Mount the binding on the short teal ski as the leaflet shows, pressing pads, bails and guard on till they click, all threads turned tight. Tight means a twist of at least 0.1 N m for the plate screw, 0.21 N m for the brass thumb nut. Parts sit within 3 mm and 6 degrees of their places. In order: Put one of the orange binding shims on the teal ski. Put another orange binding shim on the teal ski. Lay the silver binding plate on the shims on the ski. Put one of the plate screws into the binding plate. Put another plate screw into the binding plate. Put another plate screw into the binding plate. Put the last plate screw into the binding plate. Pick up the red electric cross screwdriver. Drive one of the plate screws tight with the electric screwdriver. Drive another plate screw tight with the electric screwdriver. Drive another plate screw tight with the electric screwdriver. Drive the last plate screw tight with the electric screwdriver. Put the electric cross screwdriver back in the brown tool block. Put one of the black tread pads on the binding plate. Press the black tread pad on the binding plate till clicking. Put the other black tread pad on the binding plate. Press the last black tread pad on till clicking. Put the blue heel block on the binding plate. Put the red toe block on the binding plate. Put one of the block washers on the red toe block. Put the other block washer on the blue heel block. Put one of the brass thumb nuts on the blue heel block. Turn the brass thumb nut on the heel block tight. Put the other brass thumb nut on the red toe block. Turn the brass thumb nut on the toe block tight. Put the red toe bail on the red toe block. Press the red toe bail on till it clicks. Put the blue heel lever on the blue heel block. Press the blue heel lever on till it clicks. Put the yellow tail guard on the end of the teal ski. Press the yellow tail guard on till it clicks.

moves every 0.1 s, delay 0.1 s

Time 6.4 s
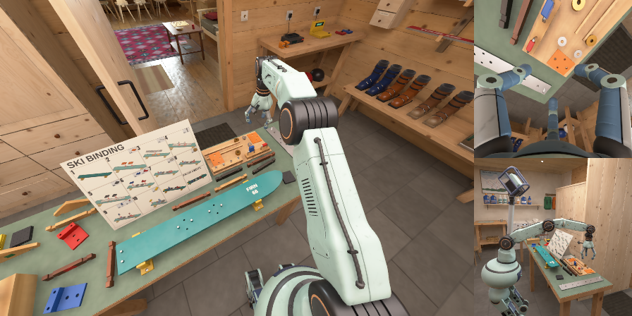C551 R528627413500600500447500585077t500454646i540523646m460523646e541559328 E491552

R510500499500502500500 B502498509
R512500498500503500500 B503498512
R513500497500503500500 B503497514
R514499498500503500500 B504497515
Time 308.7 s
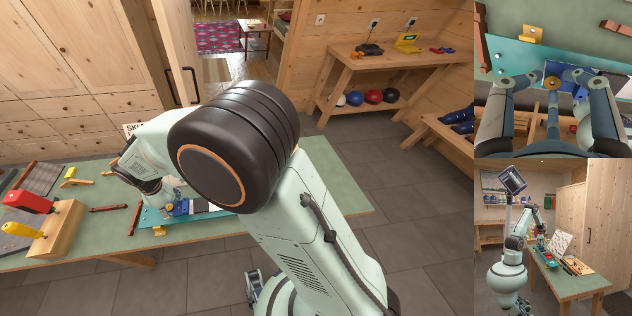C551 R438643311501600500599499483037t500473646i522513646m477513647e501528281 E491552

R500500500500448500500
R500500500499445500500
R500500500499444500500
R500500500499445500500
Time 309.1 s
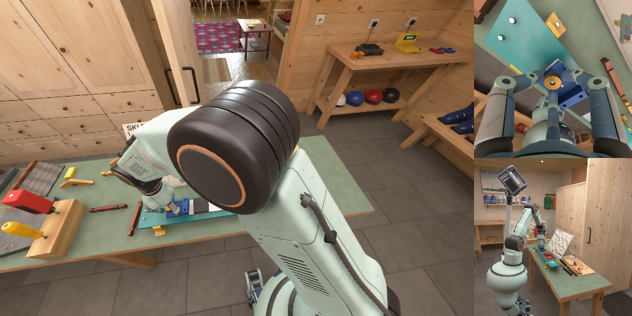C551 R438643311501600500585499553036t500474646i522513646m477513647e501528281 E491552

R500500500500445500500
R500500500500445500500
R500500500499444500500
R500500500499444500500
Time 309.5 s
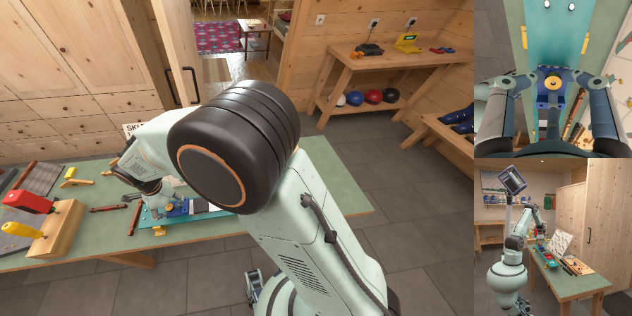C551 R438643311501600500520499598036t500474646i522513646m477513647e501528281 E491552

R500500500499445500500
R500500500499444500500
R500500500500444500500
R500500500500444500500
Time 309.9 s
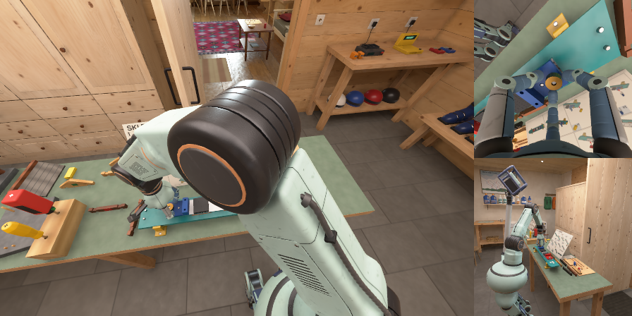C551 R438643311500600500441501581036t500474646i522513646m477513647e501528281 E491552

R500500500500445500500
R500500500499445500500
R500500500499444499500
R500500500500444500500
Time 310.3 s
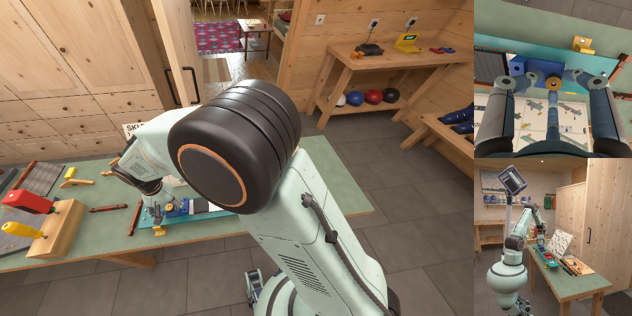C551 R438642311500600500401500511036t500474646i522513646m477513647e501528281 E491552

R500500500500444500500
R500500500500444500500
R500500500499445500500
R500500500499445500500
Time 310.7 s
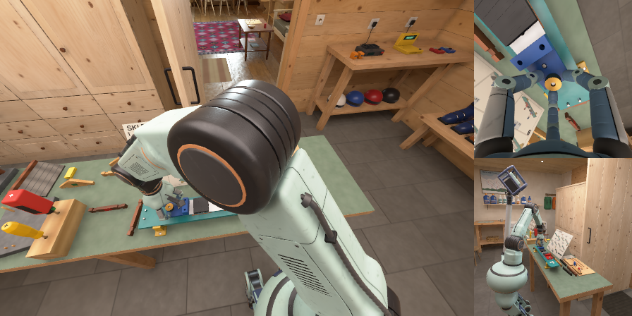C551 R438643311500600500425500433036t500474646i522513646m477513647e501528281 E491552

R500500500500444500500
R500500500500444500500
R500500500500445500500
R500500500500445500500t500504500i496498500m505497499
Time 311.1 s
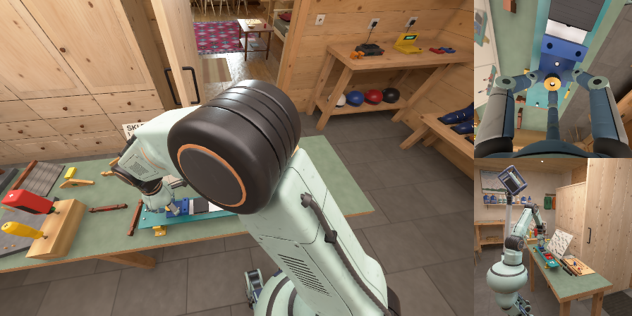C551 R438642311500600500498500400036t500474646i522513646m477513647e501528281 E491552

R500500500500445500500
R500500500499448500500t500504500
R500500500499467500500t500504500i496498500m504498500
R500500500500487500500t500504500i496498500m504498500
